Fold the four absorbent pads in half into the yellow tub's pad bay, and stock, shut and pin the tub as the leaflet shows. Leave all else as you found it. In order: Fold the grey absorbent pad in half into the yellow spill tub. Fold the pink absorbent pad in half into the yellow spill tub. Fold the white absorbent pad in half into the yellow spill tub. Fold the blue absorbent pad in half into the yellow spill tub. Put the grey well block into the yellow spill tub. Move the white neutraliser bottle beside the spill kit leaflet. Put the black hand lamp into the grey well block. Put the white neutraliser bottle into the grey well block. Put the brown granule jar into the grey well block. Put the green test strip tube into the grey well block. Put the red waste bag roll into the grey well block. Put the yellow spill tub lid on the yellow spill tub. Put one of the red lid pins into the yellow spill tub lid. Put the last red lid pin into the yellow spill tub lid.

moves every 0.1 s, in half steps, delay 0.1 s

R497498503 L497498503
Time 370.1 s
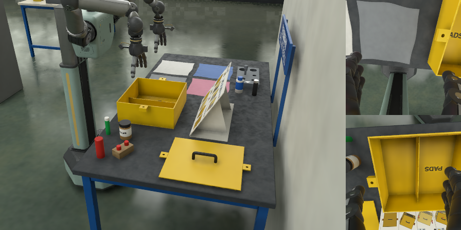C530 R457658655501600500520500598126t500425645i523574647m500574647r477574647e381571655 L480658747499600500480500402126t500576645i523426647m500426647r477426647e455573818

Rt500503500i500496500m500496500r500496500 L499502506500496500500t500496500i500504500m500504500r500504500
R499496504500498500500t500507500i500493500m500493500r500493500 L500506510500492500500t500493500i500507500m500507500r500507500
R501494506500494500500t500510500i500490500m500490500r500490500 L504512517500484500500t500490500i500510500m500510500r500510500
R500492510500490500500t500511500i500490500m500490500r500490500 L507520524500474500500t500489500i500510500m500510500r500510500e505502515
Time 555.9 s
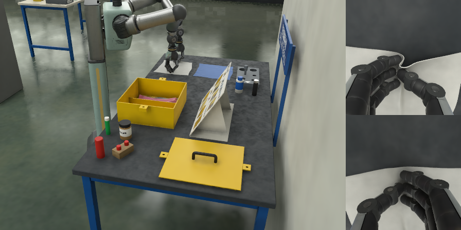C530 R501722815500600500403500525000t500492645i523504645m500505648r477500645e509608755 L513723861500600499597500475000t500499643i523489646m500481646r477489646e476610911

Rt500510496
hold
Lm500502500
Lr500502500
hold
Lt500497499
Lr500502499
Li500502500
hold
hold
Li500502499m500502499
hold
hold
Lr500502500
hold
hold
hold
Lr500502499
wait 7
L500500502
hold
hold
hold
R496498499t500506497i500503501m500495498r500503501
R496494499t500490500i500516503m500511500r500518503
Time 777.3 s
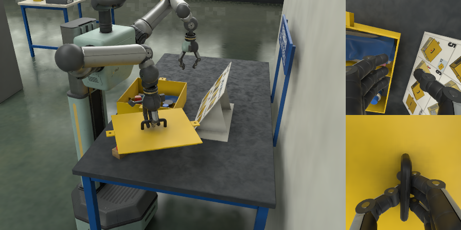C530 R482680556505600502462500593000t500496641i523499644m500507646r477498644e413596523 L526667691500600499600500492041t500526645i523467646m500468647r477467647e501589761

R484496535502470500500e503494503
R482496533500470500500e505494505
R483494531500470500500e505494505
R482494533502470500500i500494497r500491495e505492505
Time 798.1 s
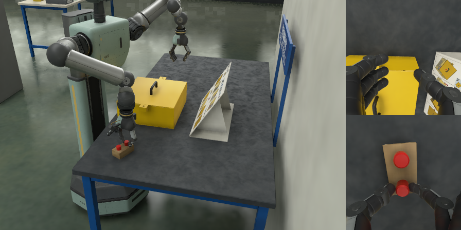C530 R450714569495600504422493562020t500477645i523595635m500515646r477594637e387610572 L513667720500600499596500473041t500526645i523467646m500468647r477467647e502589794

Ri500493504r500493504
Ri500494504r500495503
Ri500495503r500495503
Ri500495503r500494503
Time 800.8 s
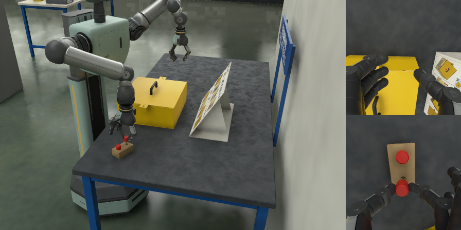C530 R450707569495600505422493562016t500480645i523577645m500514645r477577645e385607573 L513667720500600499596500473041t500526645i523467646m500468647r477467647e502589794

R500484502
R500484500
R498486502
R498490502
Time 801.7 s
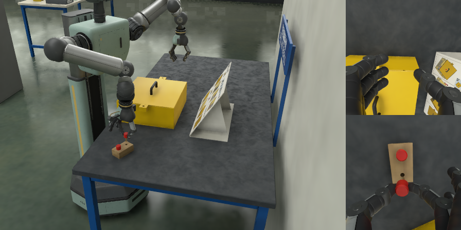C530 R450702569494600505422493562016t500480645i523577645m500514645r477577645e385606573 L513667720500600499596500473041t500526645i523467646m500468647r477467647e502589794

R506458528495488495500
R510444539495482493500
R510438547494480492500
R512442554494482492500
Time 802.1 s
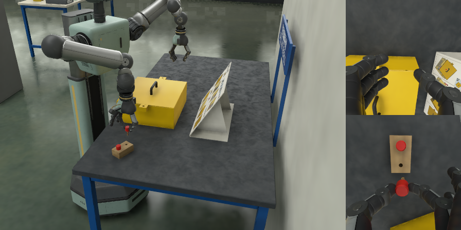C530 R452694574498600501417498556016t500480645i523577645m500514645r477577645e382602574 L513667720500600499596500473041t500526645i523467646m500468647r477467647e502589794

R516450563495486493500e505468513
R517458568499490496500e516456522
R518468574e526460522
R519474580500498500500e534470520
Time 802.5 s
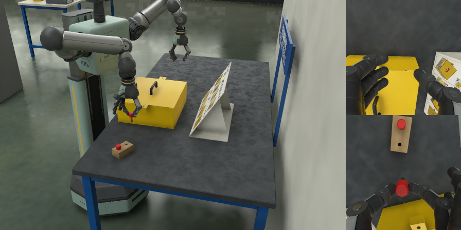C530 R455684587503600497411504546016t500480645i523577645m500514645r477577645e382594577 L513667720500600499596500473041t500526645i523467646m500468647r477467647e502589794

R519478580e539478519
R519480580e541480520
R519480580e542480522
R517482578e544482524
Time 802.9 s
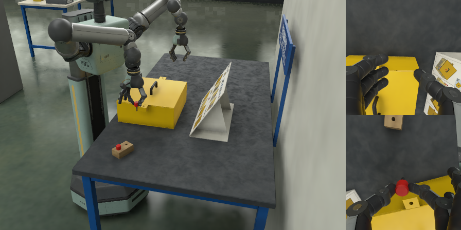C530 R460679604503600497411504545016t500480645i523577645m500514645r477577645e390588582 L513667720500600499596500473041t500526645i523467646m500468647r477467647e502588794

R514494567e541490520
R511506552e536496514
R508512537
R505516524
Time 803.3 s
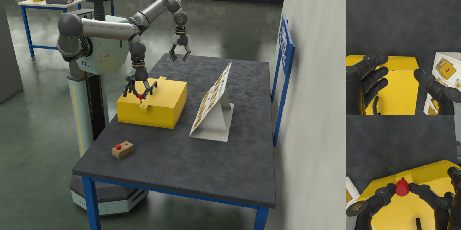C530 R464677619503600497411504545016t500480645i523577645m500514645r477577645e398585586 L513667720500600499596500473041t500526645i523467646m500468647r477467647e502588794

R503514513
R500508508
hold
hold
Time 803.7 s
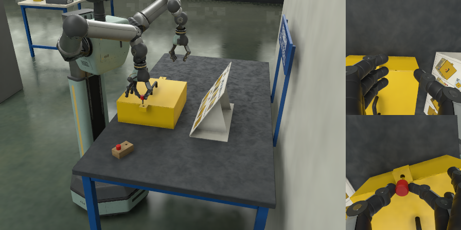C530 R465680623503600497411504545016t500480645i523577645m500514645r477577645e402586587 L513667720500600499596500473041t500526645i523467646m500468647r477467647e502588794

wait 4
R496500499
hold
hold
R498498500
hold
hold
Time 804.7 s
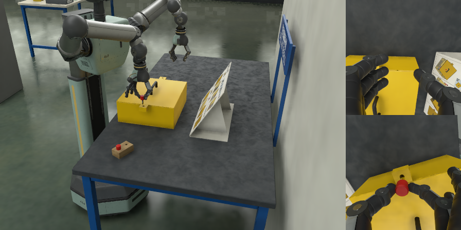C530 R465681622503600498411504545016t500480645i523577645m500514645r477577645e402587587 L513667720500600499596500473041t500526645i523467646m500468647r477467647e502588794

R500500500
R500502500
R502506500
R502506500
R500506500
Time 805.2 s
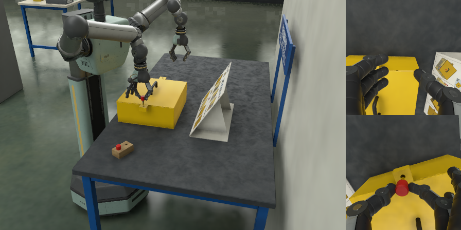C530 R465682622503600498411504545016t500480645i523577645m500514645r477577645e403587587 L513667720500600499596500473041t500526645i523467646m500468647r477467647e502588794

hold
R496502499
hold
hold
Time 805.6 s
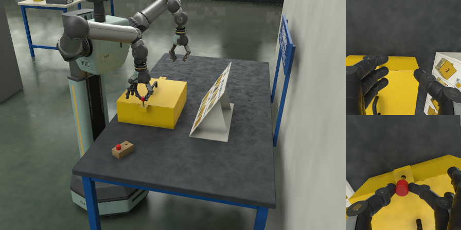C530 R466683622503600498411504545016t500480645i523577645m500514645r477577645e403588587 L513667720500600499596500473041t500526645i523467646m500468647r477467647e502588794

hold
R498500502
R498502502
R498504500
R498508500
R496510499
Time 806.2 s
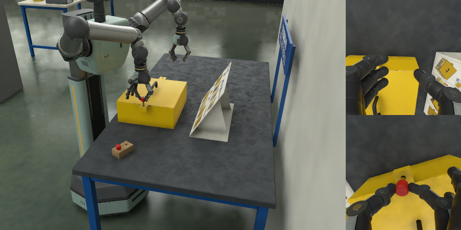C530 R466683622503600498411504545016t500480645i523577645m500514645r477577645e403588587 L513667720500600499596500473041t500526645i523467646m500468647r477467647e502588794

R496510501
R498508500
R498508500
hold
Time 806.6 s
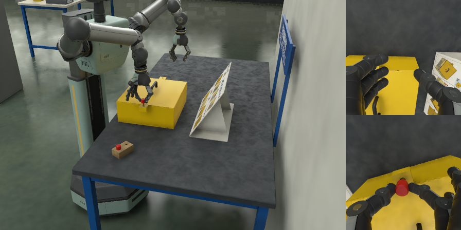C530 R466686622503600498411504545016t500480645i523577645m500514645r477577645e404589586 L513667720500600499596500473041t500526645i523467646m500468647r477467647e502588794

R498502502
hold
hold
R496500499
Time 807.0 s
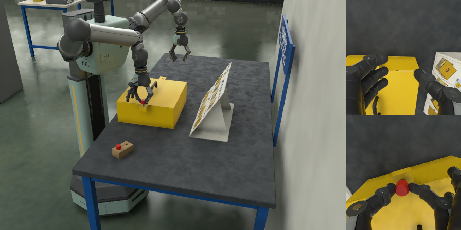C530 R466687622503600497411504545016t500480645i523577645m500514645r477577645e405590586 L513667720500600499596500473041t500526645i523467646m500468647r477467647e502588794

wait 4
R498502500
R498506500
R498508502
R498508502
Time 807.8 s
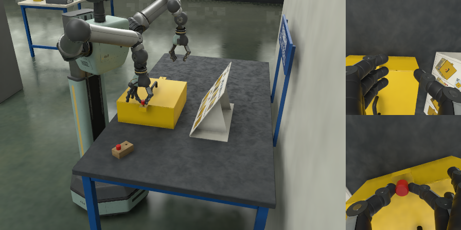C530 R466687622503600498411504545016t500480645i523577645m500514645r477577645e405590586 L513667720500600499596500473041t500526645i523467646m500468647r477467647e502588794

R498508502
R498508500
R498508500
R498506500
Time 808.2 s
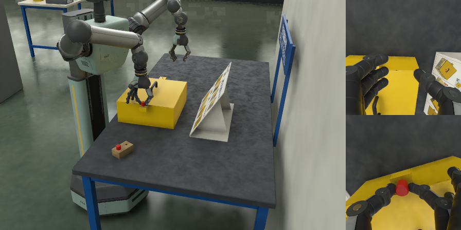C530 R466690622503600497411504545016t500480645i523577645m500514645r477577645e406591586 L513667720500600499596500473041t500526645i523467646m500468647r477467647e502588794

R498504502
R498502502
Rt500510497m500485494
R498502500
hold
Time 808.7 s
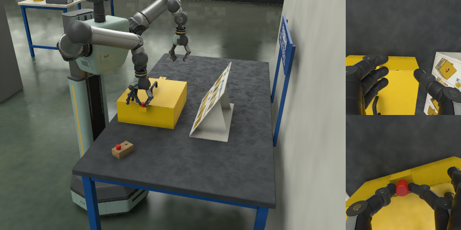C530 R466691622503600497411504545016t500480645i523577645m500514645r477578645e406592586 L513667720500600499596500473041t500526645i523467646m500468647r477467647e502588794

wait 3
R496500499
R496498499
R498496502
R498494502
hold
hold
